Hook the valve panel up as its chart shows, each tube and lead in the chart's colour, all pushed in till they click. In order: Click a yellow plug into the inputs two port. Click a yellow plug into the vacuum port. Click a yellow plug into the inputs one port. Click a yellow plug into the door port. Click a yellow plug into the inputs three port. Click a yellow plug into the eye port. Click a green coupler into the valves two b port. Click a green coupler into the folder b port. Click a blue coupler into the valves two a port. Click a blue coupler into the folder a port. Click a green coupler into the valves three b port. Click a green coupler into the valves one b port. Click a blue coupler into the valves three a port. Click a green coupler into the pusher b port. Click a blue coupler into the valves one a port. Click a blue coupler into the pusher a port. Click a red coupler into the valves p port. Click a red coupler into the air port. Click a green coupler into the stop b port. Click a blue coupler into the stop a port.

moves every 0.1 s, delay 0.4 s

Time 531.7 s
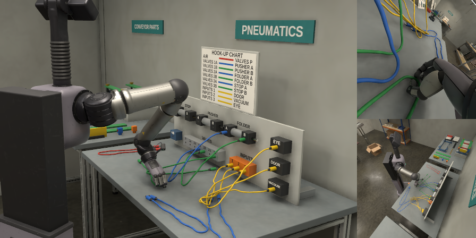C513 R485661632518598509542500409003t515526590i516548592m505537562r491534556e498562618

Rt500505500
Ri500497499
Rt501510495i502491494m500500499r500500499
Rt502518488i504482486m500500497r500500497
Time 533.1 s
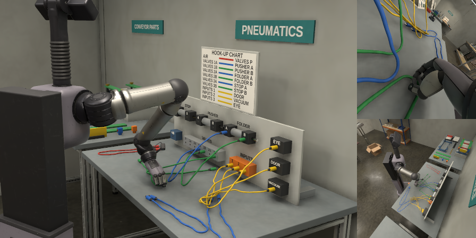C513 R485661633518598509542500409000t515530591i516544592m505537555r492534549e498562618

R497494498t504525481r500501499
R494488497500503500500t504524483i506478480r500501499
R490483497500504499500t503520486i505481484m500501499r500501499
R483482498500507499500t502516490i504484488m500501498r500501498
R476485499500511500500t501514492i503486490m500500499r500501499
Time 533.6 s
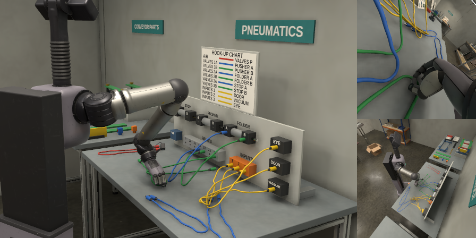C513 R485661632518598509541500409000t515530591i516544593m505538553r491535548e498562618

R466490501500516500500
R459494503500519500500
R453497505500522500500m500500501
R450498506500523500500t502516490i504484488r500500501
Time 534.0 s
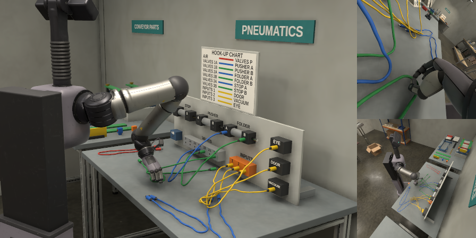C513 R479655631520598507532500405000t515530592i516544593m505538552r491537546e498559617

R450499506500523501500t502519488i504482485
R452499508500523501500t503521486i505481483
R456499514500523501500t504523484i506479481
R461500522500524500500t504524482i506478479
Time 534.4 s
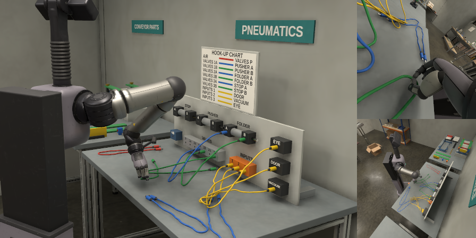C513 R464654633521598502507500400000t515530591i516544593m505538552r491537546e495562624

R467501532500524500500t504525480i506477477
R472501539500523500500
R475501543500523501500i506477478
R476501544500522501500
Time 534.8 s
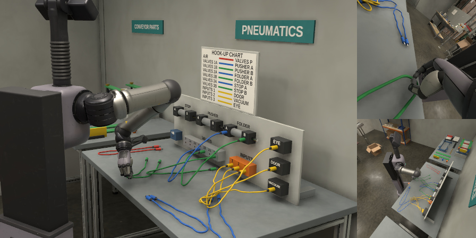C513 R451654637521598497484500401000t514530591i516543593m505538552r491537547e491565632

R477502544500522501500
R478502542500521500500t505525480
R481501536501519500500i506477477
R485500528501515500500
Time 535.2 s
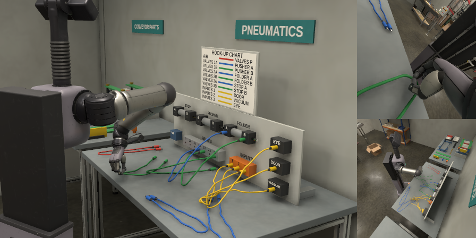C513 R442654650519598491457500410000t514531591i516543593m505538552r491537547e486569638

R491500516501509500500
Rt504522484i505479481
R498500501t503518488i504482486m500500499r500500499
Rt502514492i503486490
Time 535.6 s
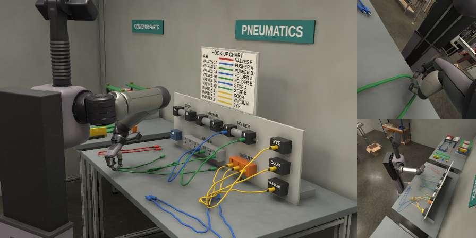C513 R435655663516598487438500422000t514531592i516543593m505538552r491537547e481573643

hold
hold
R498499501500498500500m500500501
R497499502500495500500r500500501
R494499504500490500500
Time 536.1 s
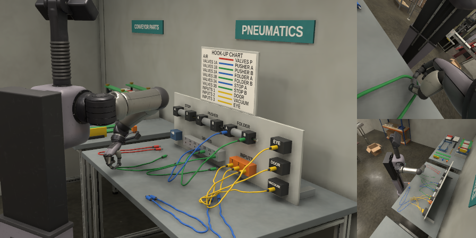C513 R434655665516598487435500424000t514530592i516544593m505538552r491537546e480574643

R492500506500485500500
R490500507500482500500
R489500508500481500500
R489499508500481500500
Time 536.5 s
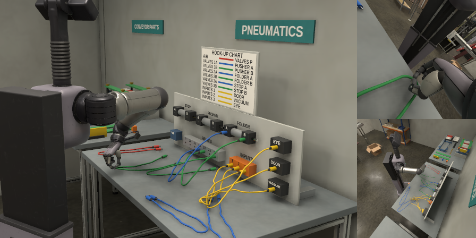C513 R433655666516598487439500421000t514530592i516544593m505538552r491537547e479574645

R490499507500482499500
R492499506500485499500
R494500504500489500500
hold
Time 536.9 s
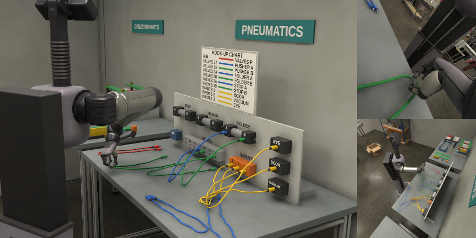C513 R430655668518598491457500410000t514530592i516544593m505538552r491537547e472575649

hold
hold
hold
hold
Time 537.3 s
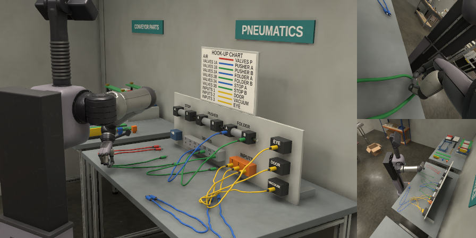C513 R428655670520598494471500404000t514530592i516544593m505538552r491537547e467575652

Rt502511496i502489494m500500501r500499500
Rt501496508i499505508m500498503r500498503
Rt501478513i497530513m500499505r500498506
Rt501466511i497537510m500498507r500500506
Rt499471505m500499506r500499505
Rt498484500i500515499m500500505r500499503
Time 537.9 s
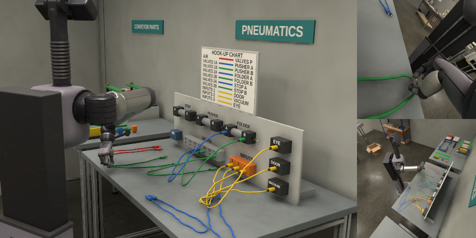C513 R428655670520598494471500404000t514530594i516544596m505537554r491536548e467575652

Rt498494499i500506499r500499502
hold
hold
R499499500
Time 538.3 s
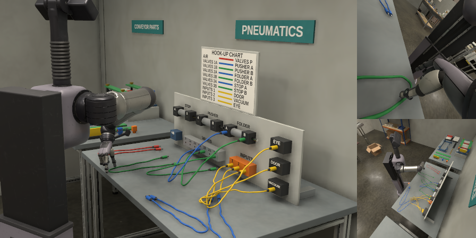C513 R428655670520598494471500404051t513496605i513583606m505536562r492534555e467575652

hold
hold
R499498499
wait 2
R500499500
hold
R500499500
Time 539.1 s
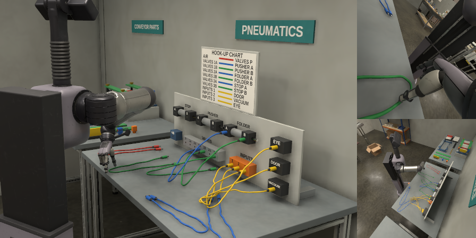C513 R428655670520598494471500404052t513495605i513584605m505536563r492534555e467575652

R499497500
R499493499
R499485499
R500477499
R501469500e507486496
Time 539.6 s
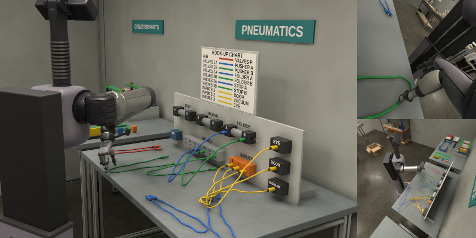C513 R428654670520598494471500404052t513495605i513584605m505536563r492534555e468574652

R502466500500499499500
R510467503500498499500t500504498i500494495
R521473506500496498500t500509494i500487488
R537481510499494497500t500511488i500488487
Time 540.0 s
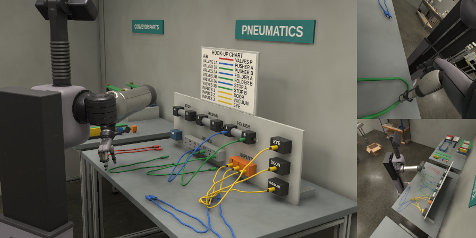C513 R428649670520598494472500404052t513495605i513584605m505536563r492534555e469571651

R550489514499492496500t500510488i500491491
R560494515499491495500t501510491i501490496
R563497513499489495500t501510496i501491499
R565497507499488494500t501509499i501495500
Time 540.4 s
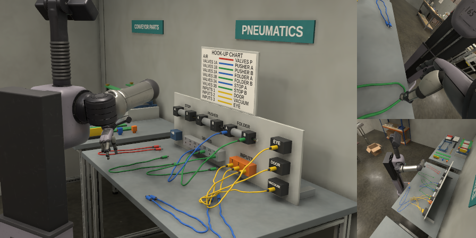C513 R433639672521598495474500403039t513502601i513572597m505536563r492534555e472565649

R564498499499486493500t500504499i500497500
R564497491500486492500t500501500i500499500
R564497485500485492500
R563497482500485492500t500501500
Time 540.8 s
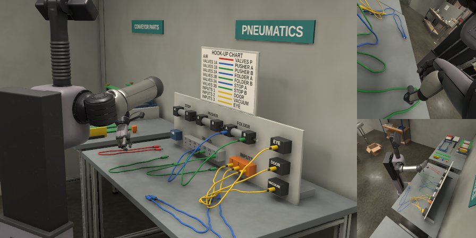C513 R453637677526596496485500401021t514515591i514561591m505536563r492534555e477563645

R561498481500485493500t500502499i501496499m500500499
R552498484500487494500t500502500i500499500m500501500
R540498487501490495500i500501500
R525498492501493496500
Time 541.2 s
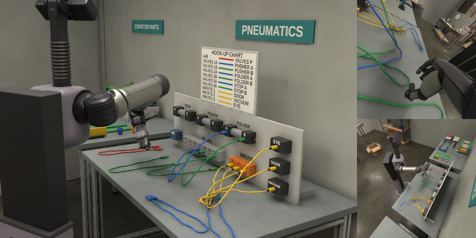C513 R476636674535594501502500400018t514518591i514559592m505536563r492534555e484559638

hold
Rm500499500
hold
hold
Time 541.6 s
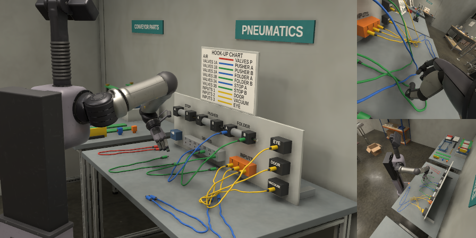C513 R493635669540591507517500401016t514520591i514559591m505537562r492534555e490556630

B502503500
B507511500
B514522500
B521534500
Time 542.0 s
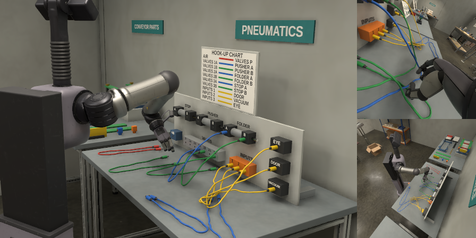C513 R495635668541591508519500402016t514520591i514559591m505536563r492534555e490556630

B527544500
B531551500
B533555500
B534556500
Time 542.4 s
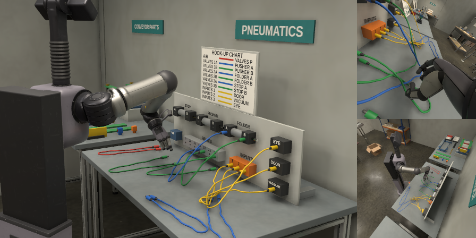C513 R491635676541591509519501402016t514520591i514559591m505536563r492534555e485556639

B533554501
B530548501
B525541500
B519531500
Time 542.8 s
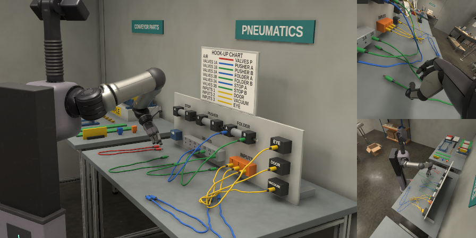C513 R479635700541591508519500402016t514520591i514559591m505536563r492534555e473556661

B512520500
hold
hold
hold
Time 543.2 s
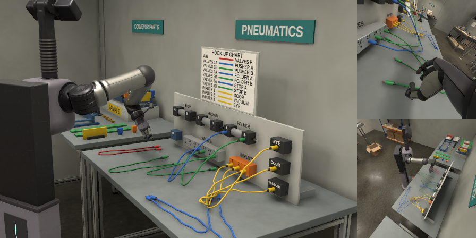C513 R469635718541591508519500402016t514520591i514559591m505536563r492534555e464556679

hold
hold
hold
hold
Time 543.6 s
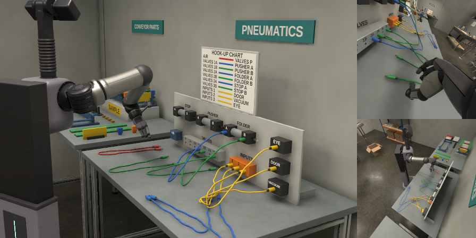C513 R468635719541591508519501402016t514520591i514559591m505536563r492534555e463556681

hold
R504500494500499499500
R509502489500498499500
R519504479500496498500
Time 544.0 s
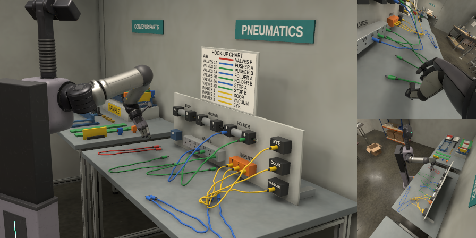C513 R468635720541591508519500402016t514520591i514559591m505536563r492534555e463556681

R527506470500494497500
R534508463501493497500
R537509459501492496500
R536511460501492496500
